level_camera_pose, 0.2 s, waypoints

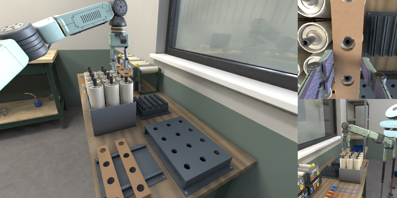R -137 167 696, 0 100 0, 90 0 45, 43. Base. Camera 403, 2 44 90, 100 -5 0
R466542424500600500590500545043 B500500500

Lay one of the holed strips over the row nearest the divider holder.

R466549424500600500590500544054 B501500500
